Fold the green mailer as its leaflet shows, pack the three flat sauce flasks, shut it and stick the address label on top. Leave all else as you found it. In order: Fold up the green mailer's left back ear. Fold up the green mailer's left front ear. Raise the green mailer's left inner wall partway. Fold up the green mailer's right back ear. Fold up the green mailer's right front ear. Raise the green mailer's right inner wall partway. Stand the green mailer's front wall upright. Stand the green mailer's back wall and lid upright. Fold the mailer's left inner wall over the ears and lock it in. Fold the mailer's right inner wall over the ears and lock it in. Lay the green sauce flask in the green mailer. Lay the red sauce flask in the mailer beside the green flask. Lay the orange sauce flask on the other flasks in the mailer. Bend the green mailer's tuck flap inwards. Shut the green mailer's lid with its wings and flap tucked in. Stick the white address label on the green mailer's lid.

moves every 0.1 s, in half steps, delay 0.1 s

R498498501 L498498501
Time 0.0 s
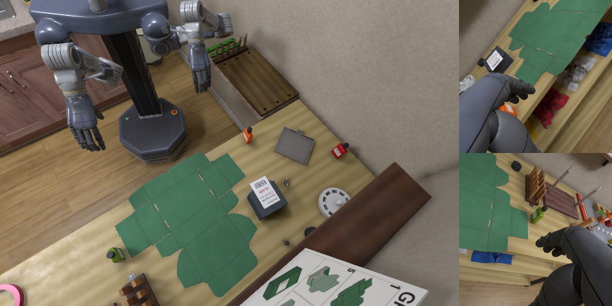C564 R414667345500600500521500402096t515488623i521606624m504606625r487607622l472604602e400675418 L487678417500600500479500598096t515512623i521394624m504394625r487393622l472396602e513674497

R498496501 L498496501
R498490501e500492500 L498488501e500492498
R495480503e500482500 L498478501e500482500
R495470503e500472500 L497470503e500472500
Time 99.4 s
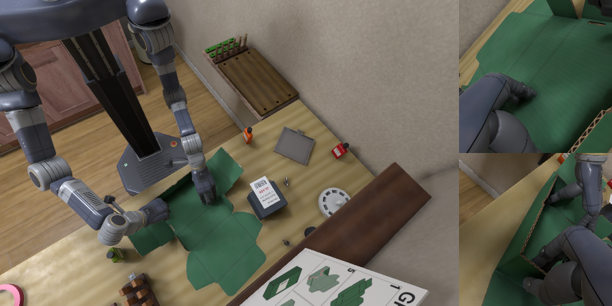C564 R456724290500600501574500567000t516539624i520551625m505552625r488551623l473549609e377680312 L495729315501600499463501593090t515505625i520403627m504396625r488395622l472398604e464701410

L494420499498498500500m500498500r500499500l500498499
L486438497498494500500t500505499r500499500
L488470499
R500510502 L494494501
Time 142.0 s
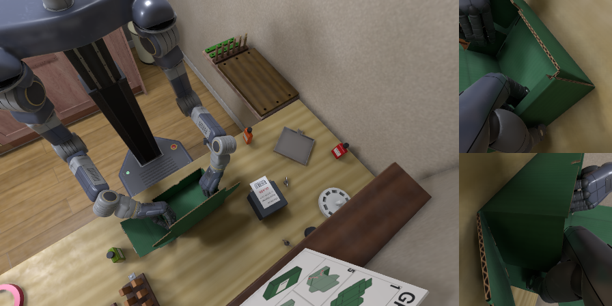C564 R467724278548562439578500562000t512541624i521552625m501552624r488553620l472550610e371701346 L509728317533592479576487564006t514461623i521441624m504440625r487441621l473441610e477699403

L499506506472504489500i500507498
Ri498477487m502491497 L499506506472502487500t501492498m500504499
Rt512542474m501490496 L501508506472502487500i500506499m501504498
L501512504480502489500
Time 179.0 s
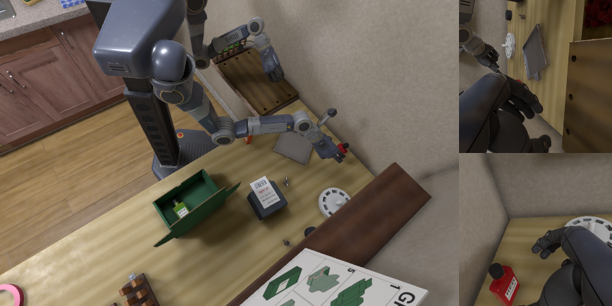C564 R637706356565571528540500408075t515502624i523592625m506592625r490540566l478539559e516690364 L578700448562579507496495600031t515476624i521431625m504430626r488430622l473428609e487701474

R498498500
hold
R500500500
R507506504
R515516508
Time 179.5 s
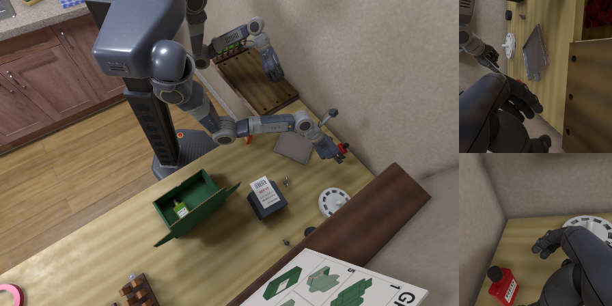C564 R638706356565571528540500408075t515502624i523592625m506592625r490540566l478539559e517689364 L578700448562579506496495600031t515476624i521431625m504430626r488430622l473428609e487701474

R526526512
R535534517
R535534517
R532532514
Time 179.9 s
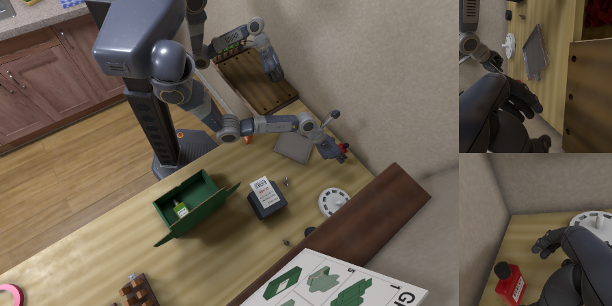C564 R644713359565571528540500408075t515502624i523592625m506592625r490540566l478539559e522685365 L578700448562579507496495600031t515476624i521431625m504430626r488430622l473428609e487701474

R528530513
R524528512
R518520509
R511512507
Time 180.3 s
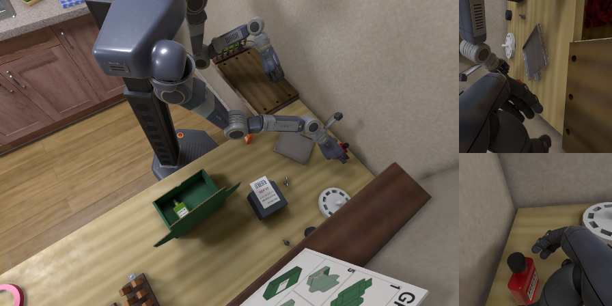C564 R651720362565571528540500408075t515502624i523592625m506592625r490540566l478539559e528680366 L578700448562579506496495600031t515476624i521431625m504430626r488430622l473428609e487701474

R503506503
hold
hold
hold
hold
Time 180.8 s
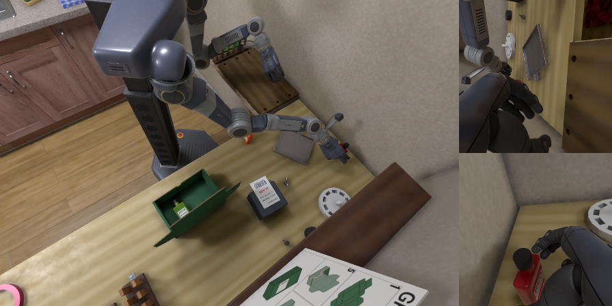C564 R652721362565571528540500408075t515502624i523592625m506592625r490540566l478539559e529679366 L578700448562579506496495600031t515476624i521431625m504430626r488430622l473428609e487701474

Rt500505500i500496500m500495500
hold
Rt500505500i500496500m500495500
Rt500505500i500495500m500495500
Rm500495500
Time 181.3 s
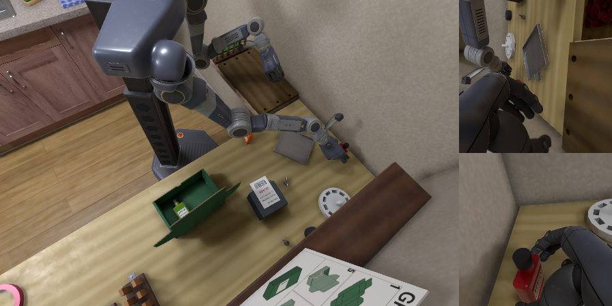C564 R652721362565571528540500408064t515508624i523587625m506586625r490540566l478539559e529679366 L578700448562579506496495600031t515476624i521431625m504430626r488430622l473428609e487701474

Rt500504500i500495500m500495500
Rt500504500i500495500m500495500
Rt500504500i500495500m500495500
Rt500504500i500495500m500495500
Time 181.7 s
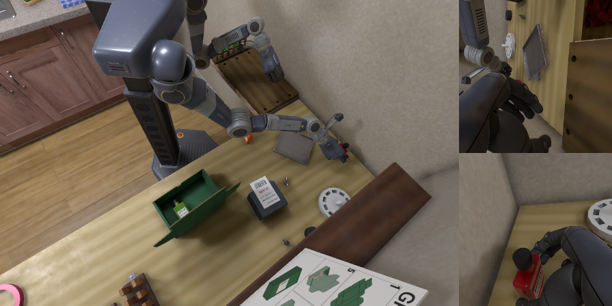C564 R652721362565571528540500408052t515513624i523581625m506579625r490540566l478539559e529679366 L578700448562579506496495600031t515476624i521431625m504430626r488430622l473428609e487701474

Rt500504500i500495500m500495500
Rt500504500i500495500m500499500
Rt500499500i500495500m500501500
Rt500505500i500498500m500498500
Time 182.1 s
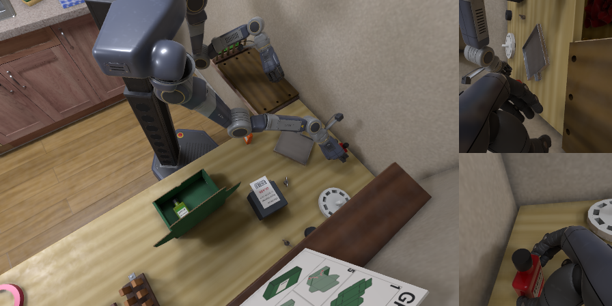C564 R652721362565571528540500408048t515513625i523577626m506578625r490540566l478539559e529679366 L578700448562579506496495600031t515476624i521431625m504430626r488430622l473428609e487701474

Rt501514498i500495499m500493498r500501498l501500498
Rt502523496i499491498m500489497r500500497
Rt502522496i499490498r500500497l501500497
Rt501523495i499488498m500488497r500500497
Rr500500497l500500498
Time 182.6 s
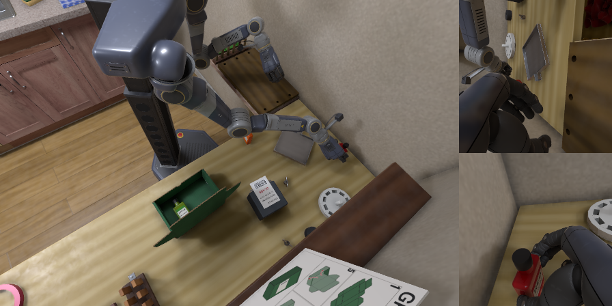C564 R652721362565571528540500408045t515516624i524576625m506576625r490540562l479539556e529679366 L578700448562579506496495600031t515476624i521431625m504430626r488430622l473428609e487701474

Rt501522496r500500497l500500498
Rt502522496r500500497l500500498
hold
Rr500501497l500501498
hold
R498496501
Rr499501499l500501498
hold
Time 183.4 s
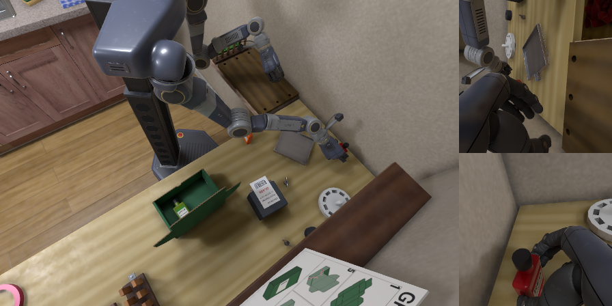C564 R652721362565571528540500408045t515515624i524576625m506576625r490541557l478541552e529679366 L578700448561579506496495600031t515476624i521431625m504430626r488430622l473428609e487701474

R498496500
Rr500501499l500501499
R498494500
R498484500
R498470500
R496444499
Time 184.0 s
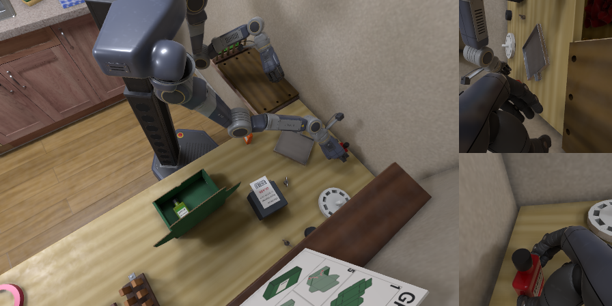C564 R652719362565571528540500408045t515515624i524576625m506576625r490542556l478542551e529679367 L578700448561579506496495600031t515476624i521431625m504430626r488430622l473428609e487701474

R494420501
R489410502
R479414501
R454434501
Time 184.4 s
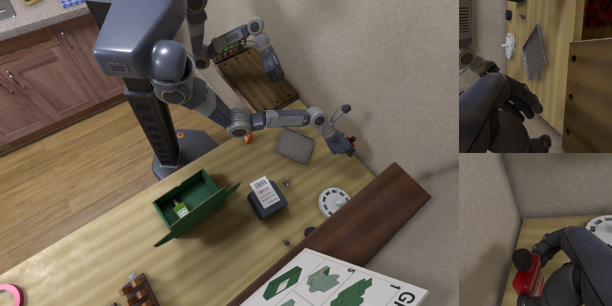C564 R651703362565571528540500408045t515515624i524576625m506576625r490542556l478542551e528680367 L578700448562579506496495600031t515476624i521431625m504430626r488430622l473428609e487701474

R430456501
R409476502
R399486502
R395492501
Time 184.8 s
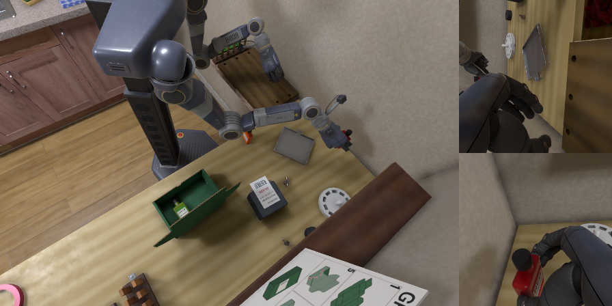C564 R635694363565571528540500408045t515515624i524576625m506576625r490542556l478542551e515690367 L578700448561579506496495600031t515476624i521431625m504430626r488430622l473428609e487701474

R395492501
R394492503
R394492503
R394492503
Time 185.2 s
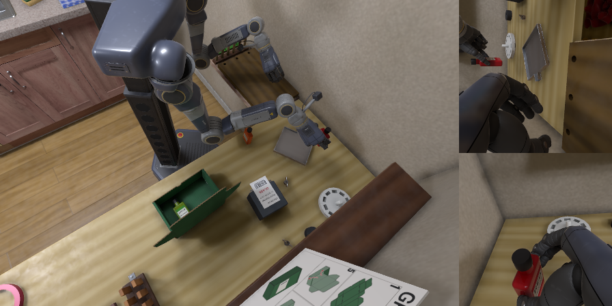C564 R612692363565571528540500408045t515515624i524576625m506576625r490542556l478542551e498698366 L578700448561579506496495600031t515476624i521431625m504430626r488430622l473428609e487701474

R392494503
R392494503
R394492503
R396492503
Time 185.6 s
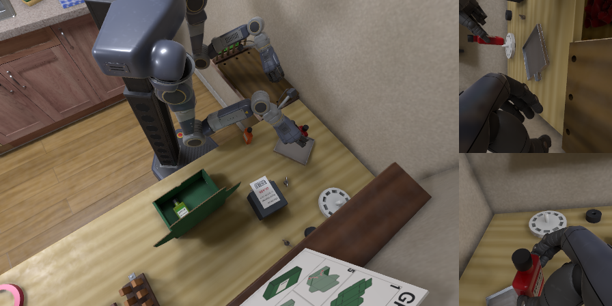C564 R589691364565571528540500408045t515515624i524576625m506576625r490542556l478542551e478701365 L578700448561579506496495600031t515476624i521431625m504430626r488430622l473428609e488701474

R394492503
R394492503
R399492502
R417494502
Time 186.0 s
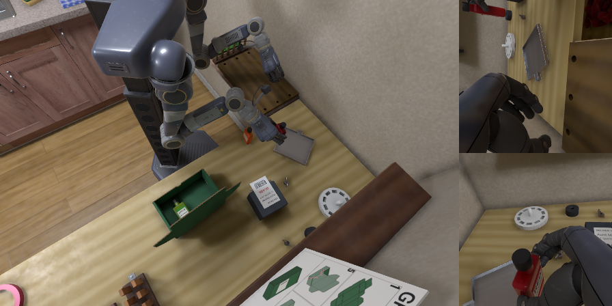C564 R566689365565571528540500408045t515515624i524576625m506576625r490542556l478542551e456698361 L578700448561579506496495600031t515476624i521431625m504430626r488430622l473428609e488701474

R442496502
R471498501
hold
R498500500
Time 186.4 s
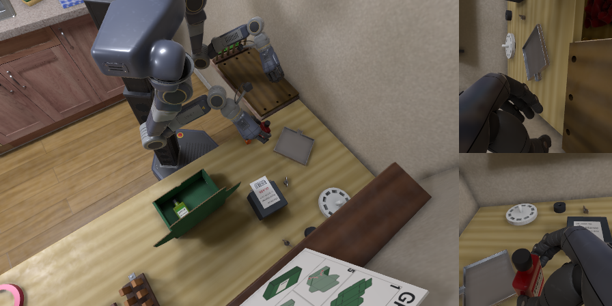C564 R556688365565571528540500408045t515515624i524576625m506576625r490542556l478542551e447695358 L578700448562579506496495600031t515476624i521431625m504430626r488430622l473428609e488701474

hold
hold
B498499495
B494496485
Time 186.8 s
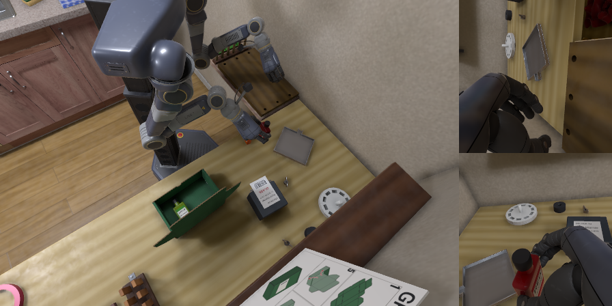C564 R556688365565571528540500408045t515515624i524576625m506576625r490542556l478542551e447695358 L578700448562579506497495600031t515476624i521431625m504430626r488430622l473428609e488701474

B489493474
B484491463
B480489454
B476487446
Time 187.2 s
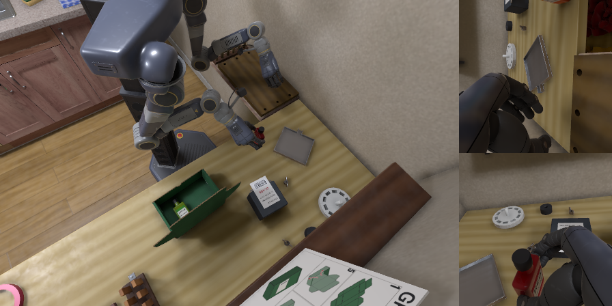C564 R545688354567571522531500405045t515515624i524576625m506576625r490542556l478542551e434695357 L575700435562579501506495600031t515476624i521431625m504430626r488430622l473428609e487701467

B473485439
B471484432
B469483427
B467483424
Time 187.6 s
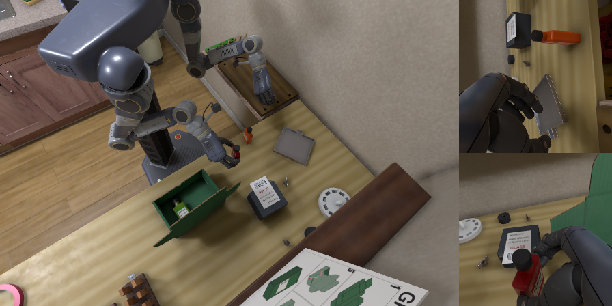C564 R519688332570571509513500401045t515515624i524576625m506576625r490542556l478542551e409695357 L563700406561579489525495597031t515476624i521431625m504430626r488430622l473428609e483701454

B466482422
B466482421
Rt503523496m499489498r500501500 B467483423
B468483426
